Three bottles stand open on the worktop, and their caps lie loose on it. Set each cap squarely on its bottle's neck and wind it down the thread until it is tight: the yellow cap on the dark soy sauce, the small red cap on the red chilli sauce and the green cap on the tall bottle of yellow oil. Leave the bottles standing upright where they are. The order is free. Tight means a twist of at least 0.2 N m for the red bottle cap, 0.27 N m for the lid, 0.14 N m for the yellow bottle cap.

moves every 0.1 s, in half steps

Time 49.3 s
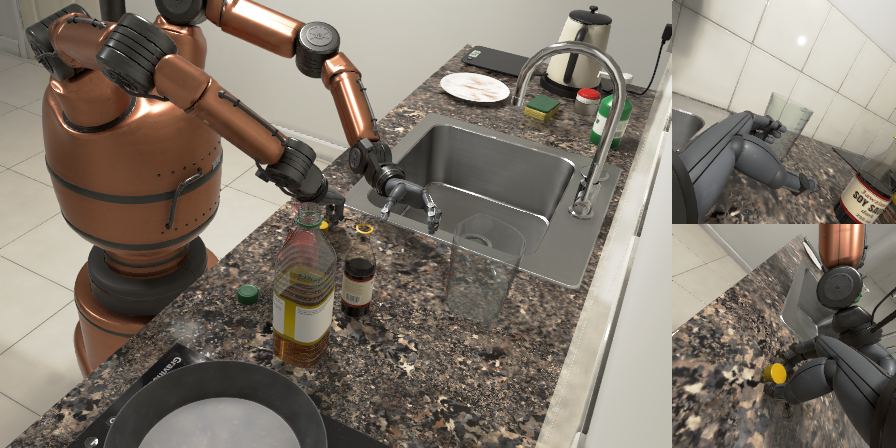C535 R508690523500600500568500573022t513521605i520557606m505556605r492534556e432597498 L546669503480518404404515523072t513503604i517419605m503418605r489418602e500634614

Rt502522492i499490496m499491496
Rt503526490i498486496m499488495r500500497
hold
Rt503525490i498485495m500489495r500500498
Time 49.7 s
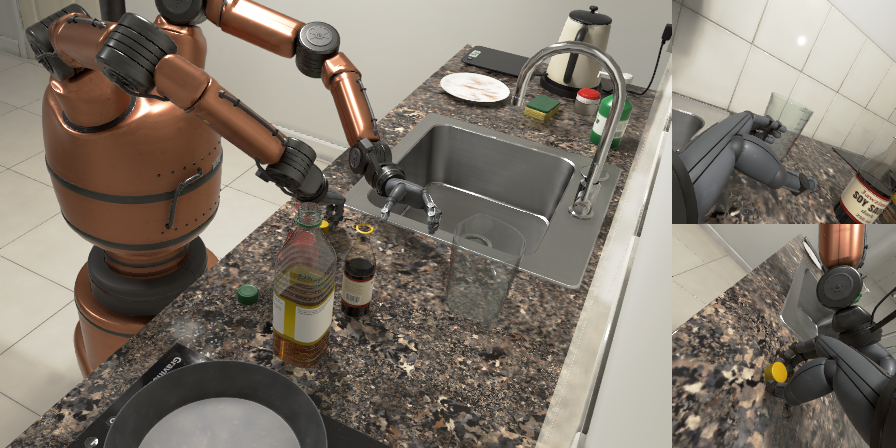C535 R508689523500600500568500573018t513525604i520557605m504554604r492534553e432597498 L546669503480518404404515523072t513503604i517419605m503418605r489418602e500634614

Ri498484495r500500498
Rr500500498
Rr500500498
R500494500
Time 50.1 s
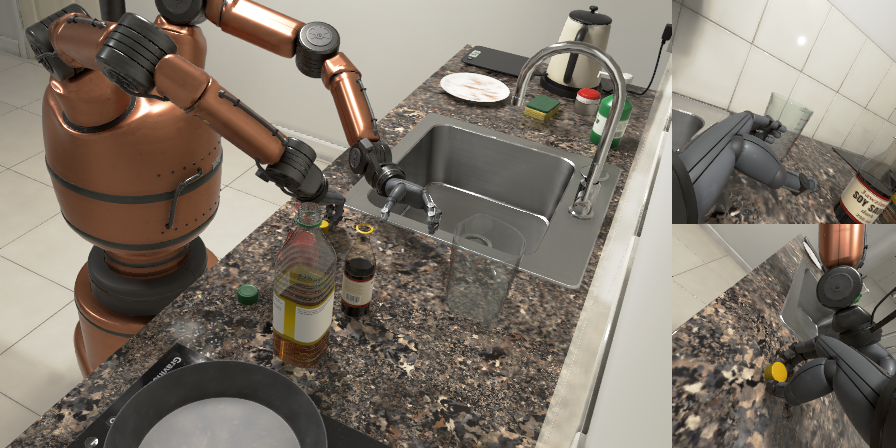C535 R508689523500600500568500573018t512525604i520556605m505554604r492534551e432597498 L546669503480518404404515523072t513503604i517419605m503418605r489418602e500634614

R501468496500502500500r500500498
R502438490500506500500
R506416477500514500500
R509406463500520500500r500501498
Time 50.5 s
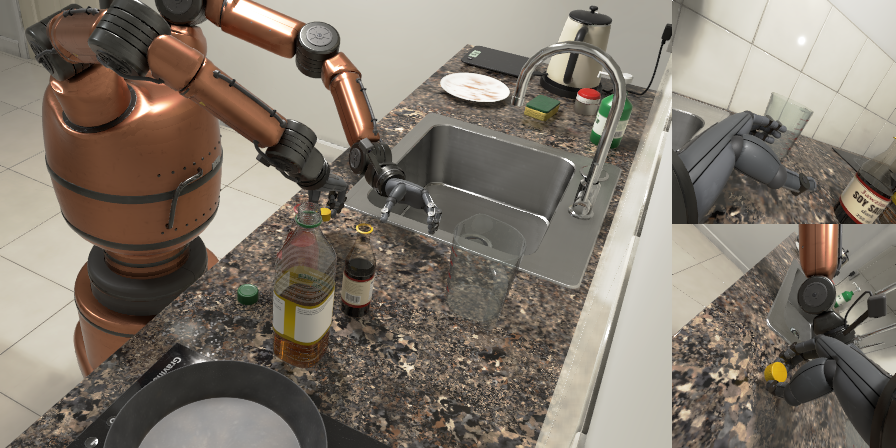C535 R509678521500600500572500570018t512525604i520556605m505554604r492534549e429589499 L546669503480518404404515523072t513503604i517419605m503418605r489418602e500634614

R512406451500524500500
R514412444500526500500
R517418438500526500500
R518422432500524500500
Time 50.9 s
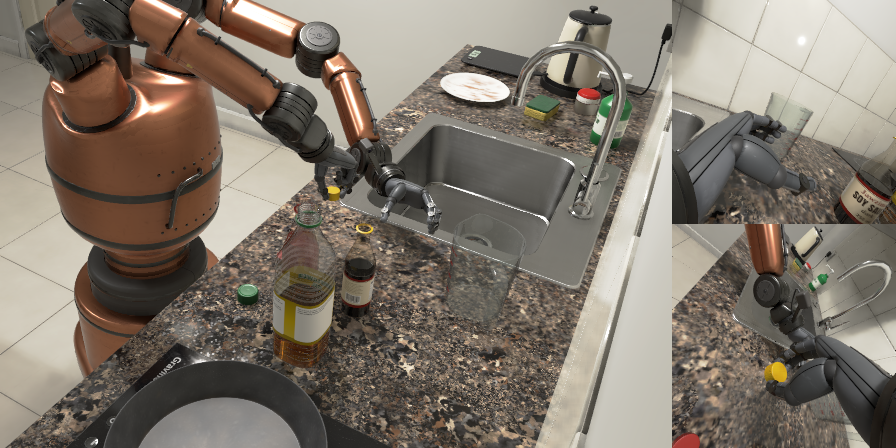C535 R512659509500600500583500555018t512525604i520556605m505554604r492535547e425579502 L546669503480518404404515523072t513503604i517419605m503418605r489418602e500634614

R520426427500524500500
R521432423500526500500 L495500497
R522436419500526498500 L468500478
R522444417500526500500 L439500456
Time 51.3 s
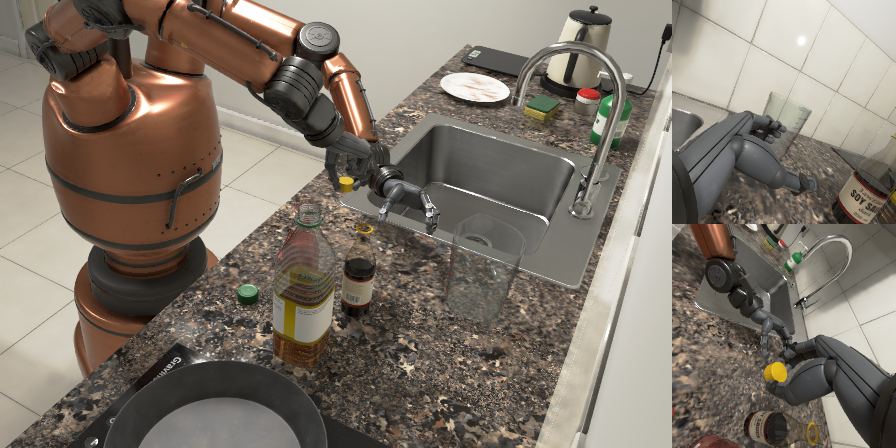C535 R516646494499600500591500541018t512525604i520556605m505554604r492535547e425578503 L545669502480518404404516523072t513503604i517419605m503418605r489418602e499635613

R524454411500526500500 L427500435
R526468410498524500500 L431500421
R524488419498518500500 L441500420
R518504434500514500500 L455500431
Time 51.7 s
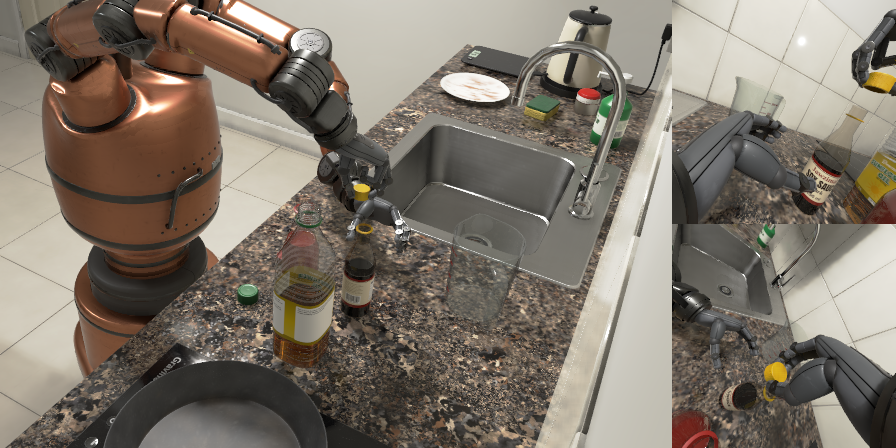C535 R522638474500600500597500523018t512525604i520556605m505554604r492535547e433587503 L529669485480518404404515523072t513503604i517419605m503418605r489418602e495635602

R509506461 L474500461
L491498487
hold
R500498502498500500500 L500498502
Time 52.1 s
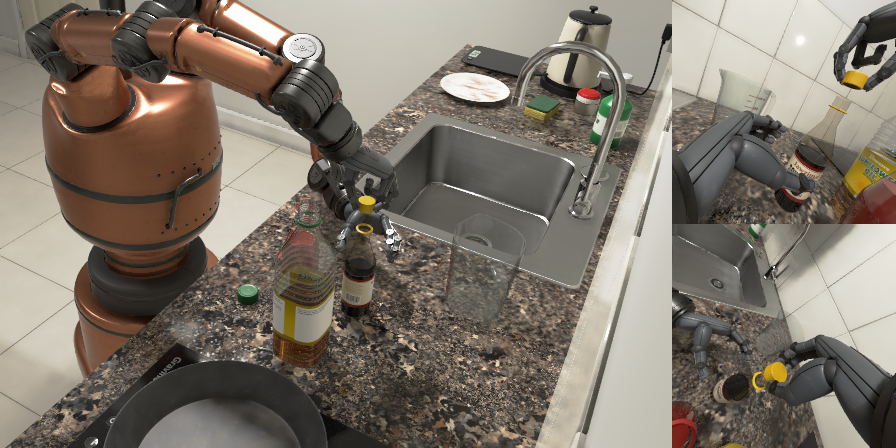C535 R523639469499600501598500519018t512525604i520556605m505554604r492535547e437594504 L526669480480518404404515523072t513503604i517419605m503418605r489418602e492635597

hold
hold
R501510496 L496502481
R502520492 L491504461
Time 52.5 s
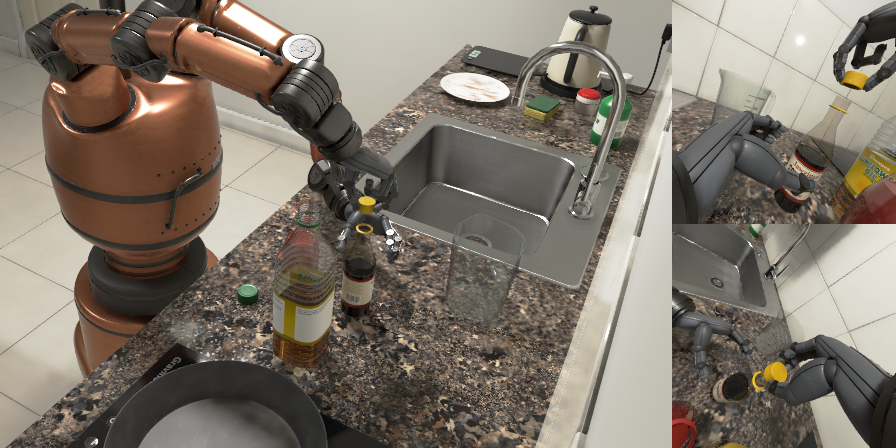C535 R523640469500600500598501519018t512525604i520556605m505554604r492535547e437594504 L526669479480518404404516523072t513503604i517419605m503418605r489418602e491636595

R500522492 L488506454
R499516496 L491506459
R500510500 L493504469
R501510502 L493504478t500493500i500506500m500506500r500506500
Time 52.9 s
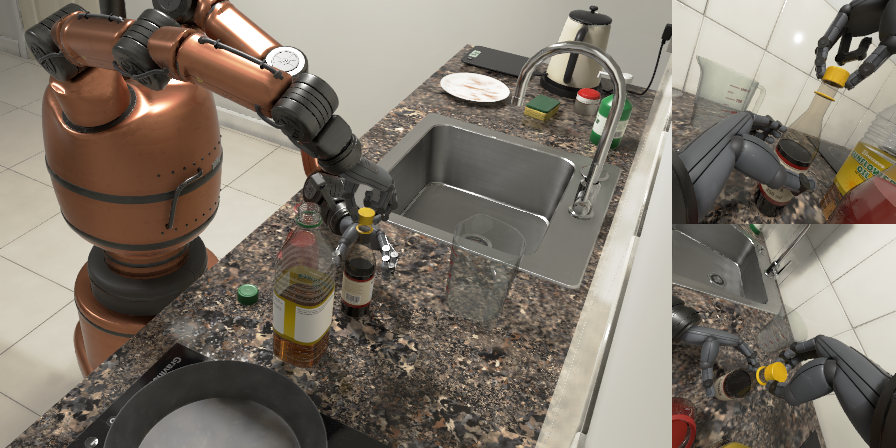C535 R524643467500600500598500519018t512525604i520556605m505554604r492535547e437597503 L524670470480518404404516523072t513503604i517419605m503418605r489418602e483639585

R500512502 L496502483t500487500i500512500m500512500r500512500
R500516502 L497502487t500487500i500512500m500512500r500512500
R500516500 Lt500488500i500511500m500512500r500512500
R500516500 Lt500488500i500505500m500512500r500512500
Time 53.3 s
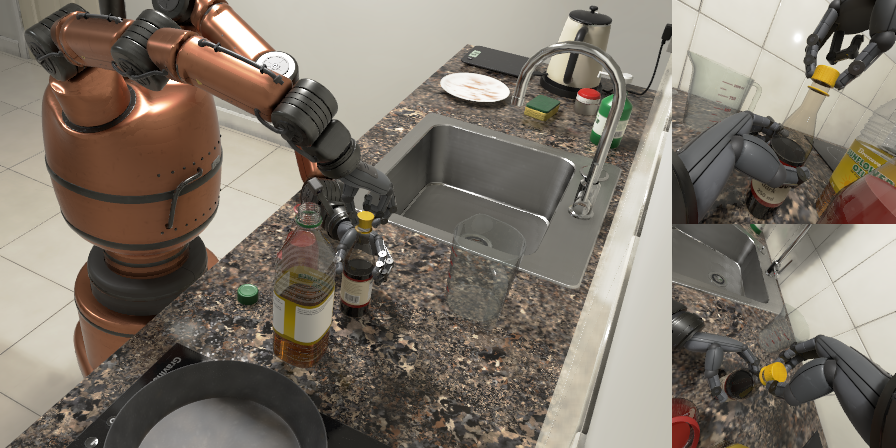C535 R523645468500600500598500519018t512525604i520556605m505554604r492535547e437597503 L523671467480518404404516523049t513491604i517430605m503429605r490429602e480641582

Lt499501500i500498500m500512500r500512500
Rm500490497r500501500 Lt499495500i500503500m500500499r500501500
Lt500482497i500509499m500502498r500500499
Lt502470493i500515498m500504498r500498499
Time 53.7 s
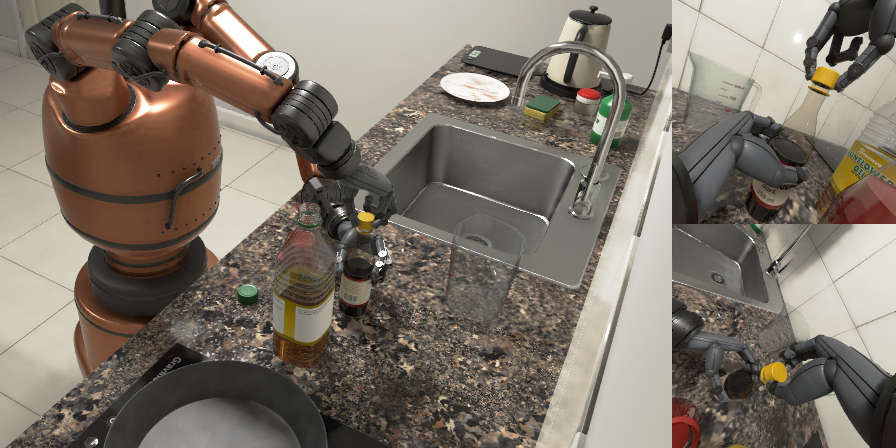C535 R524646468500600500598500519018t512525604i520556605m505554604r492536547e437597503 L523671467480518404404516523045t513490605i517432605m503433605r489435603e480641582

Lt502470492i500515497m500507498r500504499
Lt501470492i500517497m500510498
Li499518497
L502498500
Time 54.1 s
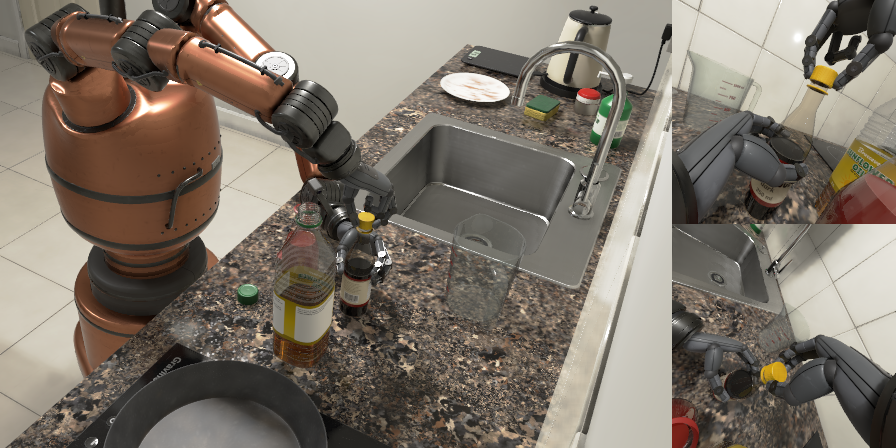C535 R524646468500600500598500519018t512525604i520556605m505554605r492536547e437597503 L523671467480518404404516523041t514487604i518433605m503433605r489435602e480641582

hold
hold
R500502500500528500500
R498500500500556500500
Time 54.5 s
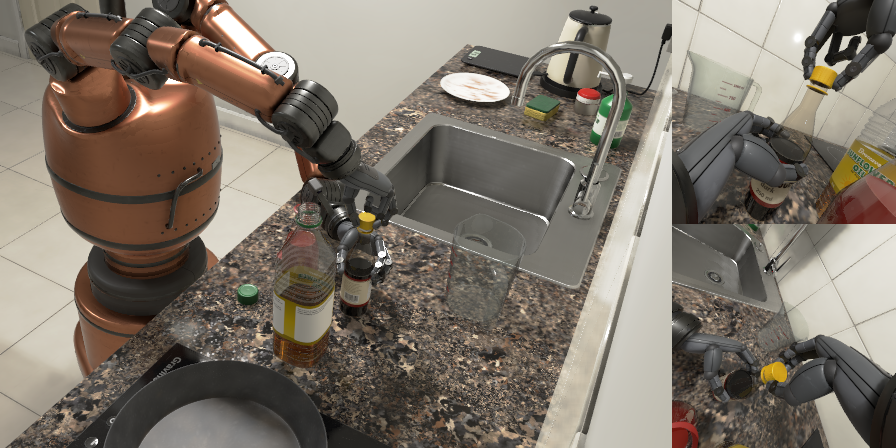C535 R524646468500600500599500512018t512525604i520556605m505554605r492536547e436594503 L523671467480518404404516523041t514487604i517433605m503434605r489436602e480641582

R496500501500570500500
R498500501500574500500
R500500502500578500500 L502500500
R499500504500580498500
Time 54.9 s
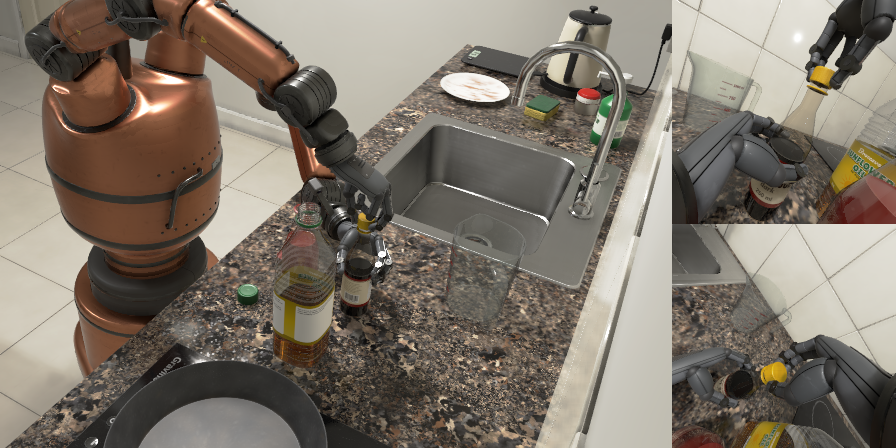C535 R523646468499600500591501459018t512525604i520556605m505554605r492536547e436579512 L523671467480518404404516523041t513487604i517433605m503434605r489436602e480641582

R499500504500580498500
R500500502500580500500
R502500500500582500500
R501498502498582500500t505524490i497484494m500489495
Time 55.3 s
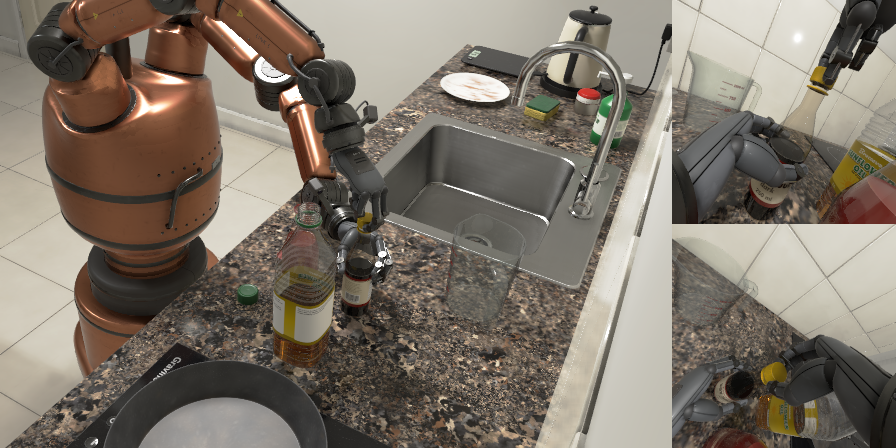C535 R523646468500600501553501415018t511525604i520556605m505554605r492536547e447579529 L523671467480518404404516523041t513487604i517433605m503434605r489436602e479641582

R500498502498578500500
R500498502500576498500
R500498502500560498500t502514496i499491498m500494498 L498500500
R500498502500532500500t499502500i500499500m500499500
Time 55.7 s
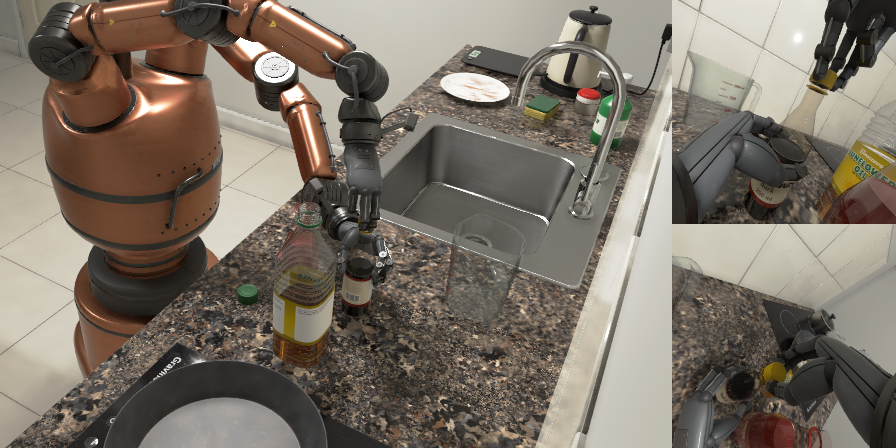C535 R523646468500600500502500400018t512524604i519556605m505554605r492536547e455593533 L524671467480518404404516523041t513487604i517433605m503434605r489436602e480641582

Rt499498500i501502500m500502500 Lt500471492i500516497m501509498r501504499
Rt499497500i500504500m500504500
Rt500491500i500509500m500510500r500499502
Rt501489500i500510500m500512500r500499504
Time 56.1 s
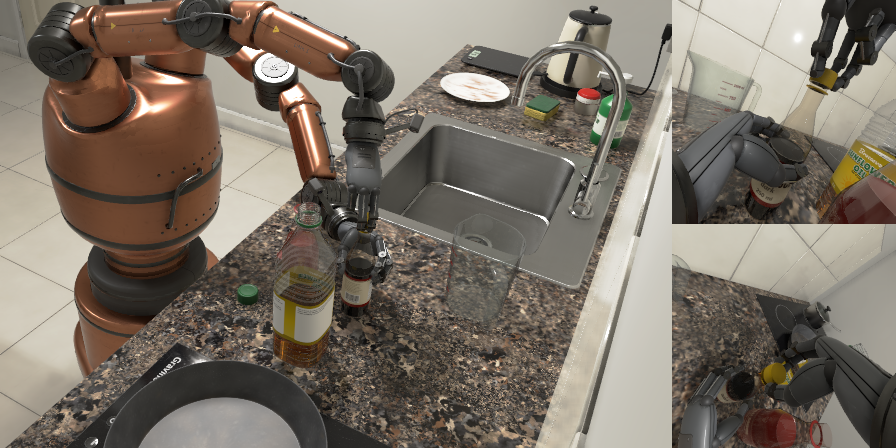C535 R523646468500600500498500400024t511521604i520559605m505557605r492536547e456595532 L523671467480518404404516523041t513487604i517433605m503434605r489436602e479641582

Rt501493500i500505500m500508500r500498505
Rm500503500r500499505
Rr500499504
Rm500499500r500500503
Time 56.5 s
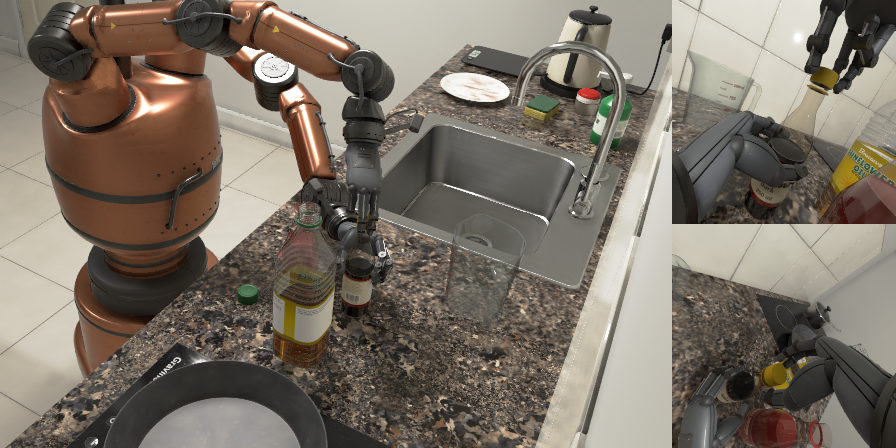C535 R523646468500600500498500400041t512513604i520566605m505566605r492534553e456595532 L523671467480518404404516523041t513487604i517433605m503434605r489436602e479641582

hold
Rr500500501
R500498500
hold
R502496499500486500500
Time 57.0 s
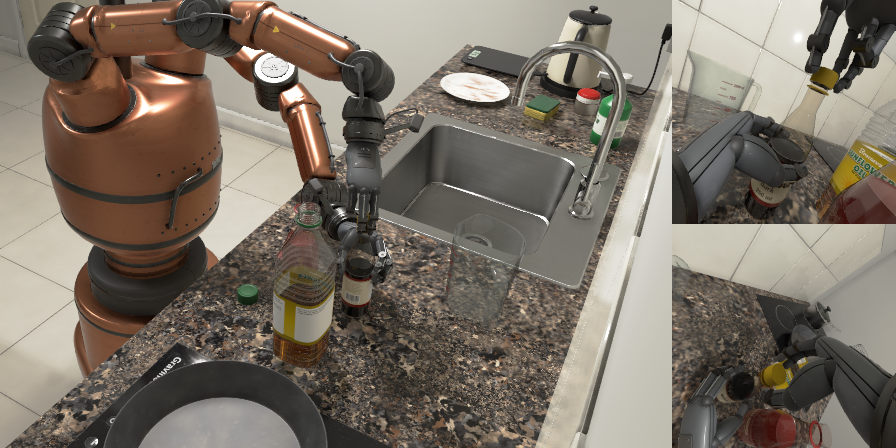C535 R523646468500600500498500400040t512513604i520566605m505566605r492534555e456596532 L523671467480518404404516523041t513487604i517433605m503434605r489436602e479641581

R502496499500458500500
R500494500500434500500
R500496500500420500500
R499500498500410500500
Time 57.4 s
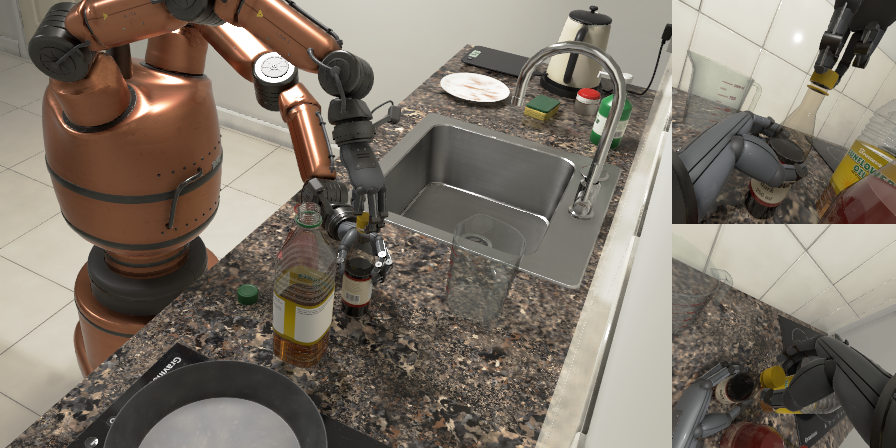C535 R524645468500600500540500408040t512513604i520566605m505566605r492534555e450582532 L523671467480518404404516523041t513487604i517433605m503434605r489435602e479641581

R499502498500406500500
R498500500500404500500
R498498500500404500500
R499496498500404500500
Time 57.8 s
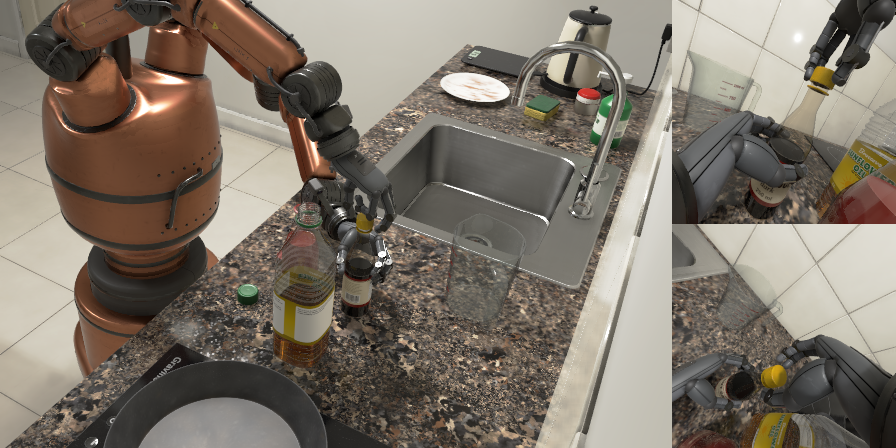C535 R524646469499600500590501456040t512513604i520566605m505566605r492534555e436578514 L523671467480518404404516523041t513487604i517433605m503434605r489435602e479641581

R499498496500412500500
R499500496500422500500
R499500498500434500500
R498500500502460500500
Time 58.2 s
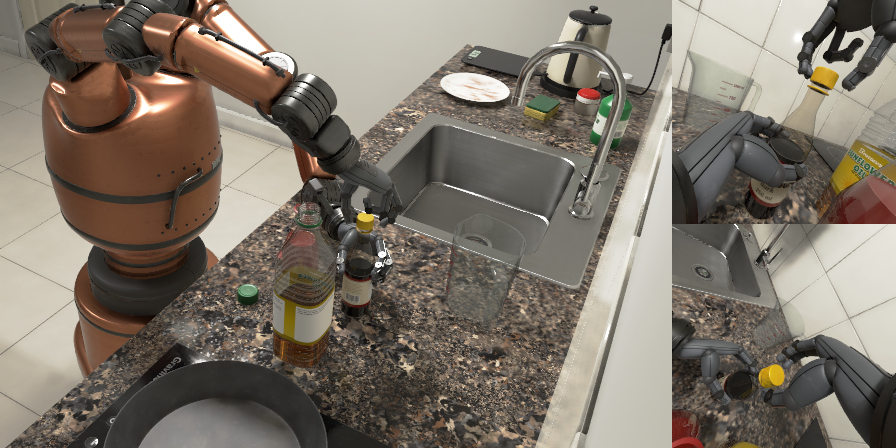C535 R524645468500600499599500513040t512513604i520566605m505566605r492534555e435593503 L523671467480518404404516523041t513487604i517433605m503434605r490435602e479641581

hold
R498500501
hold
hold
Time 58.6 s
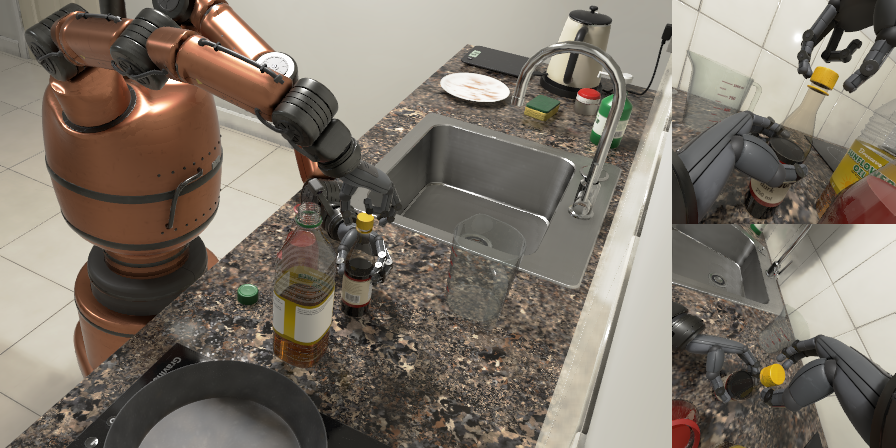C535 R524645468500600500598500520040t512513604i520566605m505566605r492534555e437597503 L523671467480518404404516523041t513487604i517433605m503434605r490435602e479641581

R498500501
R493500502t500506500i500494500m500494500
Rt500512500i500488500m500488500
R498500501i500488500m500488500
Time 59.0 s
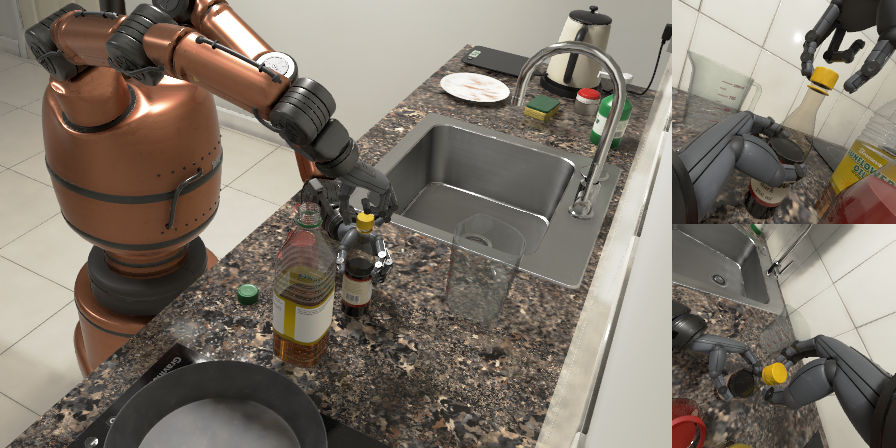C535 R523645468500600500598500519035t512515604i520563606m505563605r492534555e435595502 L523671467480518404404516523041t513487604i517433605m503434605r490435602e479641581

Rt500503500i500499500m500500499
Rt501503499i499499499m500500499r500500499
Rt502513496i499495498m500496497r500500498
Rt503523492i498488496m500489496
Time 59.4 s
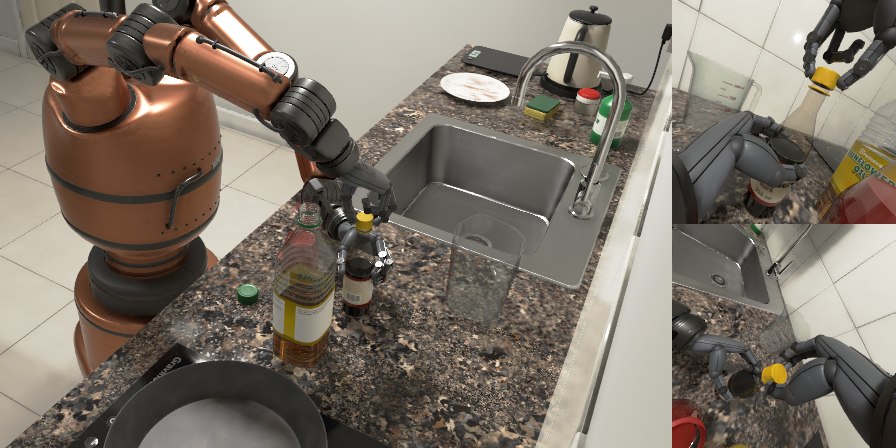C535 R523645469500600500598500519023t513523604i520558605m505558605r492534555e435595502 L524671467480518404404516523041t512487604i518434605m504434605r490435602e479641581

Rt502518494i499490497m500491497r500500498
R500498500500506500500t501515495i499489497m500490497r500500498
R500498500500532500500r500500498 Lt502471492r500504500
R500498500498562500500r500500498
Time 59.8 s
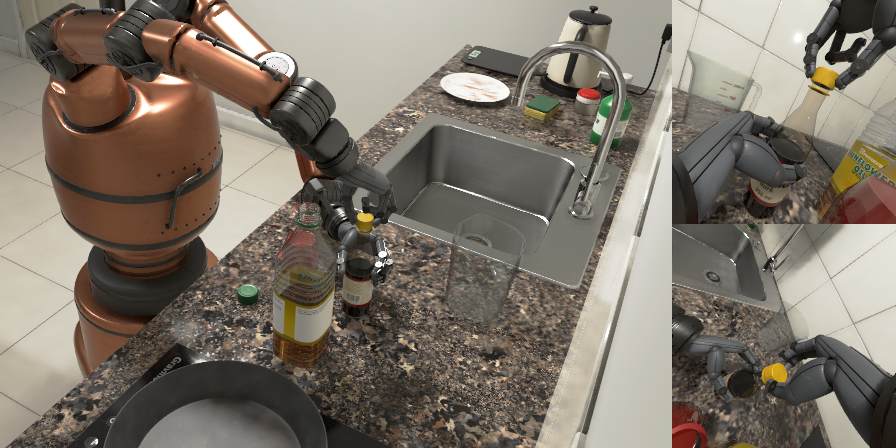C535 R523645468500600500599500515019t513525604i520557605m506557604r492534552e434591502 L524671467480518404404516523041t512487604i518434605m504434605r490435602e479641581

R500500502498578500500r500500498
R499500504500580498500
R500500502500580498500i498491498r500500498
R500500500500580500500
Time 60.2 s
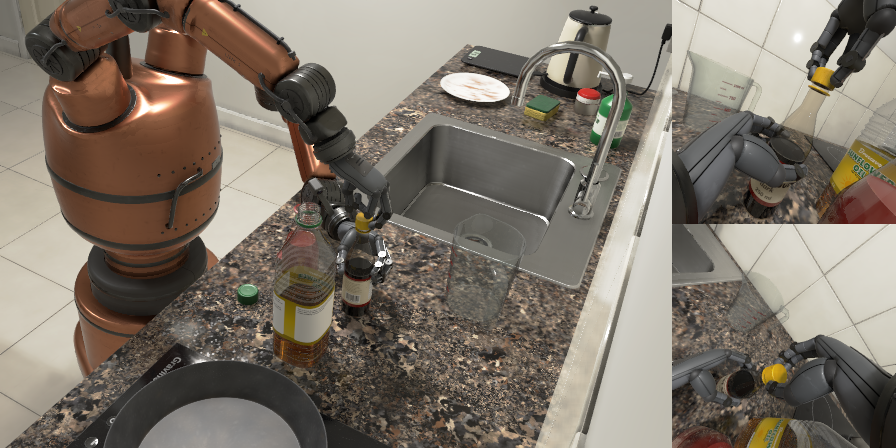C535 R523646469500600500588500453019t512524604i520556605m506556605r492534550e436577514 L523671467480518404404516523041t513487604i518434605m504434605r489435602e479641582

R500498500500580500500t503517494r500501498
R500498500500580498500t504520493i498489496m499489496
R500498500500582498500t504522492i498487496m499488496
R500498500500580500500t504523491m499487495r500501499
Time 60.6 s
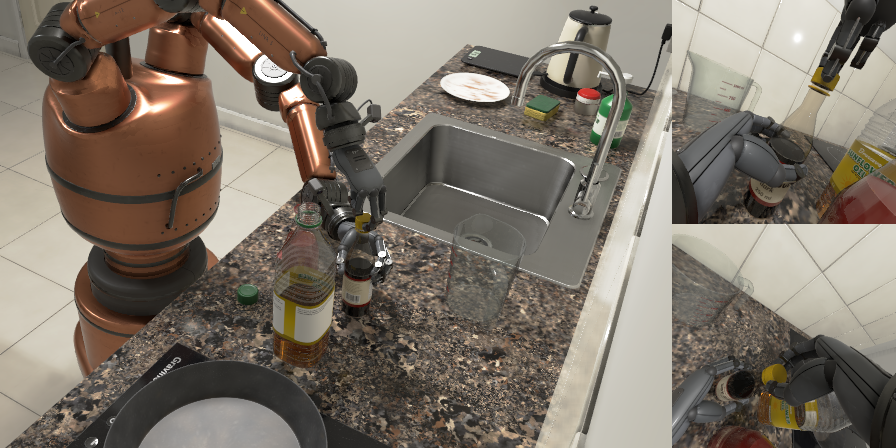C535 R523646469500600501547501412019t512524604i520556605m505556605r492535548e448579531 L523671467480518404404516523041t513487604i518434605m504434605r489435602e479641581

R500498500498578500500t503521492i498489496m499489496
R500498500498574500500t502513496i499493498m500494498
R500498502500548500500t501505499i500497499m500498499
R498496501500520500500t500499500i500501500m501501500r500499501
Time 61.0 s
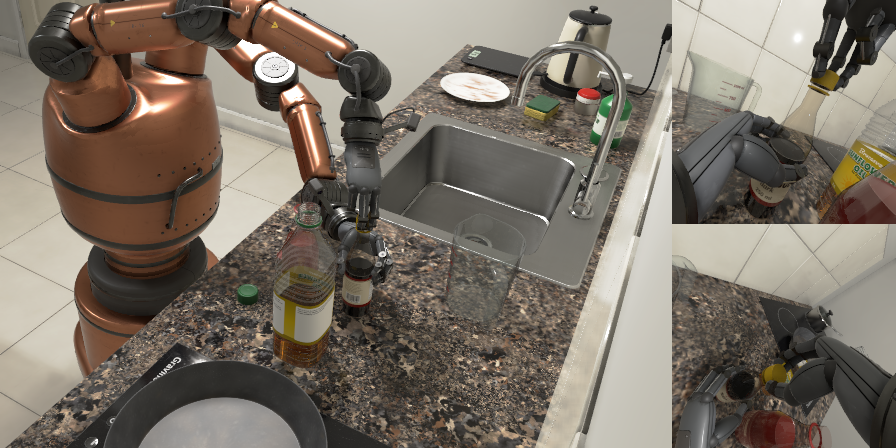C535 R523646469500600500500500400020t512524604i520556605m505556605r492536547e455594533 L524671467480518404404516523041t513487604i518434605m504434605r489435602e480641582

Rt500497500i500503500m500503500
R498498500t500495500i500505500m500504500
Rt500490500i500509500m500509500r500499503 Lt503471492
Rm500507500r500499505
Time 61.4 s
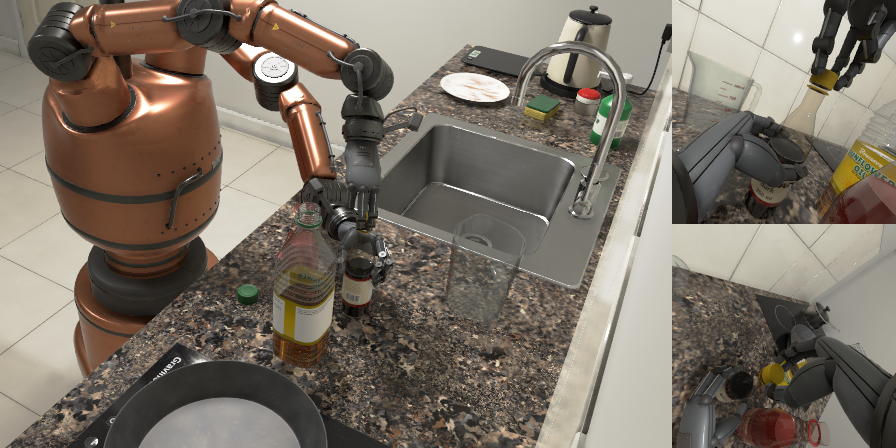C535 R523646469500600500498500400030t512519604i520561605m505561605r492534549e455594533 L523671467480518404404516523041t513487604i517434605m504434605r489435602e479641582

Rt501494500i499504500
Rm500501500r500500504
Rr500500503
hold
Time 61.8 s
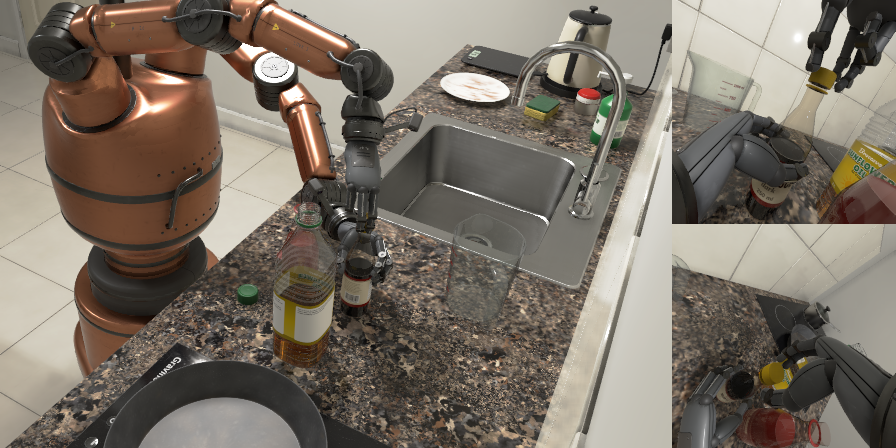C535 R523646469500600500498500400040t513513604i520566605m505566605r492534554e455594533 L523671467480518404404516523041t514487604i517434605m504434605r489436602e479641581

hold
hold
hold
R500498500500496500500
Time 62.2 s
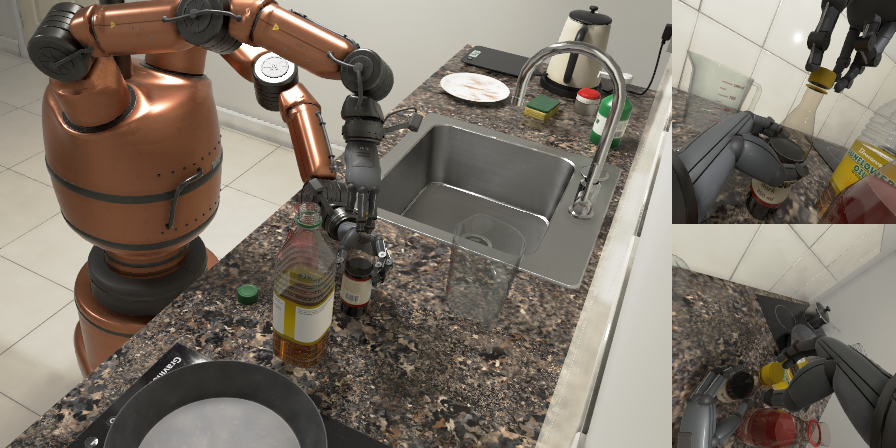C535 R523646469500600500498500400040t513513604i520566605m505566605r492534555e455594533 L523671467480518404404516523041t514487604i517433605m503434605r489436602e479641581

R500498498500470500500
R500498500500442500500
R498498501500424500500 Lt500471492
R498500500500412500500
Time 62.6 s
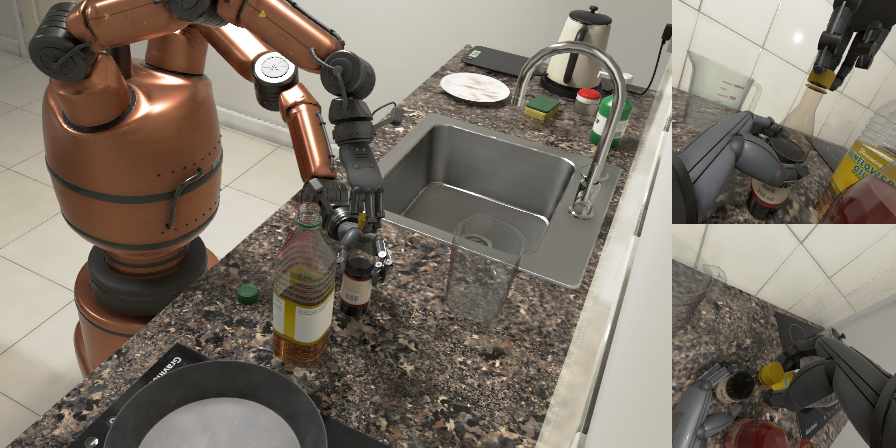C535 R523646469500600500534500406040t513513604i520566605m505566605r492534555e450582534 L523671467480518404404516523041t514487604i517434605m503434605r489436602e479641581

R498502500502406500500
R499502498500404502500
R499500498500404500500
R500498498500404500500
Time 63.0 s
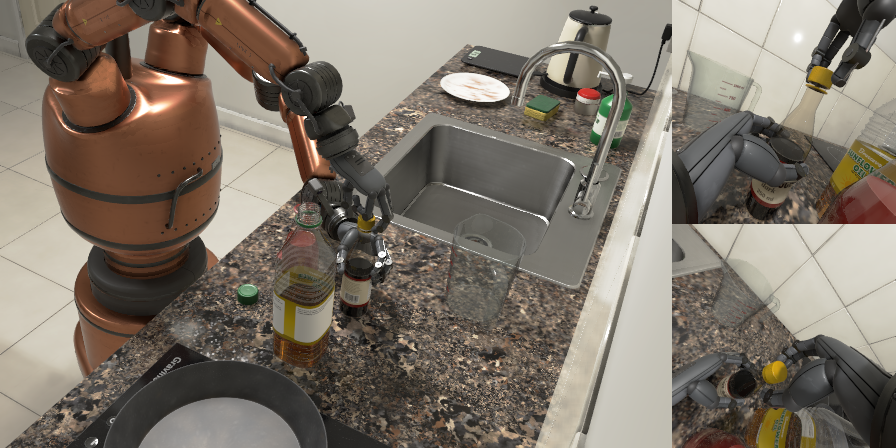C535 R523646469499600500587501450040t513513604i520566605m505566605r492534555e437577516 L523671467480518404404516523041t514487604i517434605m503434605r489436602e479641581

R499496496500408500500
R499498498500414500500
R499500498500422500500
R497500497502452500500
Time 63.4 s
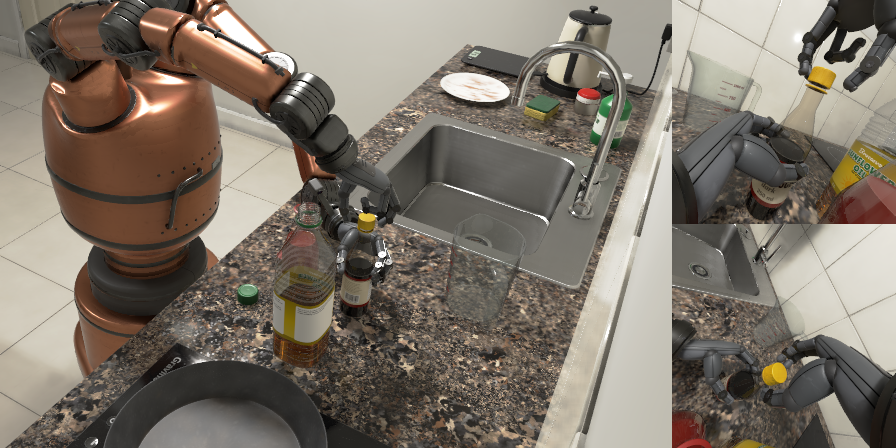C535 R523645469500600499599500512040t513513604i520566605m505566605r492534555e434591502 L523671467480518404404516523041t514487604i517434605m503434605r489436602e479641581

Lt499471492
R498500501500498500500
hold
hold
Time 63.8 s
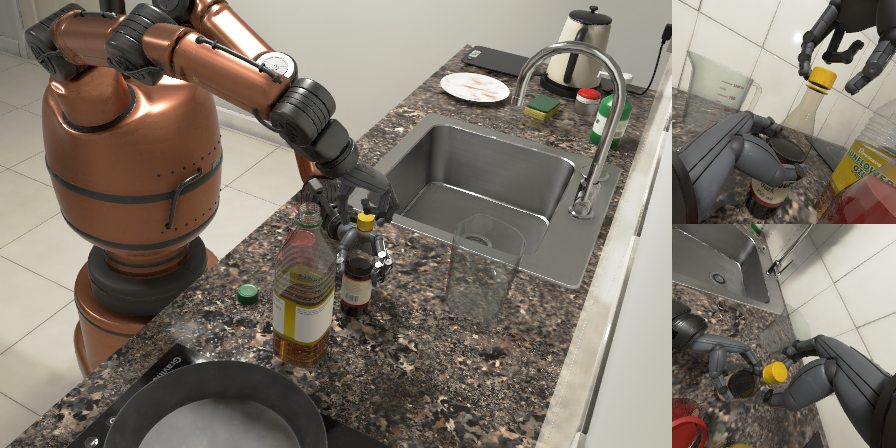C535 R523646469500600500598500519040t513513604i520566605m505566605r492534555e435595502 L523671467480518404404516523041t513487604i517434605m503434605r489436602e479641581

R502498500
R503498503t500506501i500494500m500494500
Rt500512501i500488500m500488500
Ri500488500m500488500
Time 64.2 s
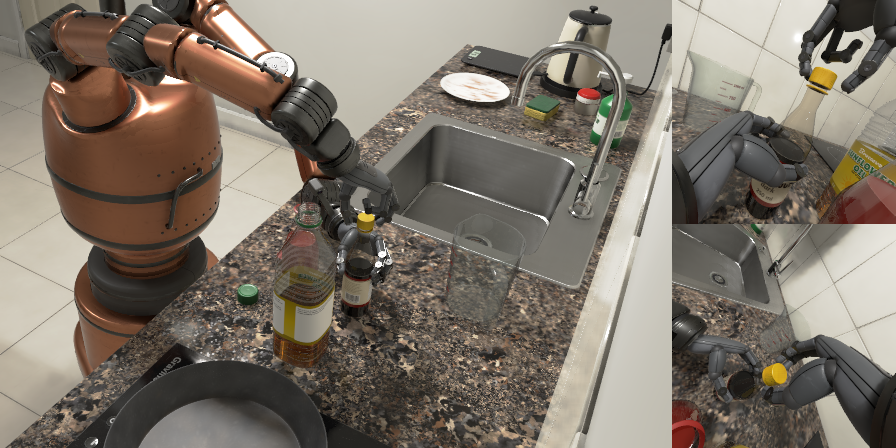C535 R523645469500600500598500519031t513517605i520560605m505561605r492534555e436595502 L523671467480518404404516523041t513487604i517434605m503434605r489436602e479641581

Rt500503500i500499500m500498500
Rt500502499i500500499m500500499
Rt501509497i499498499m500498498r500500498
R500500500500506500500t501514495i499493498m500494497
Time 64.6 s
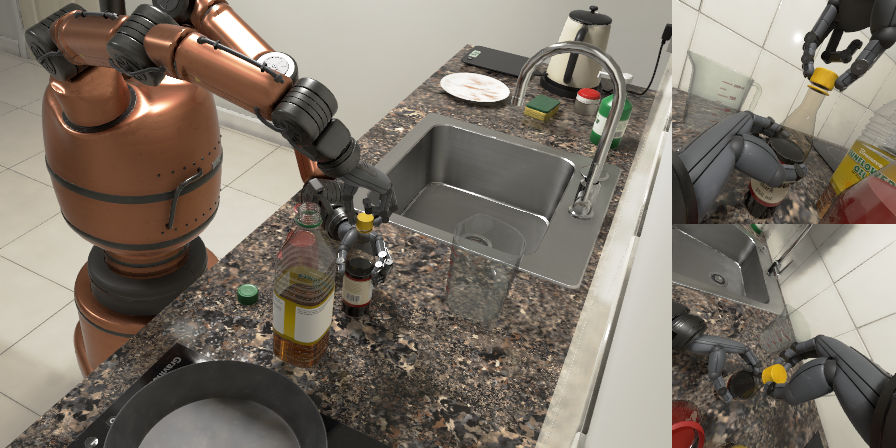C535 R523646469499600500598501519022t513523604i520557605m505557605r492534555e436595502 L524671467480518404404516523041t513487604i517434605m503434605r489435602e479641581

R500500500500532498500t501510497i499495499m500495498r500500497
R500498502500562498500t501511497i500492498m500492498
R498498501500578500500t501512497r500500498
R500498502500574500500r500500498
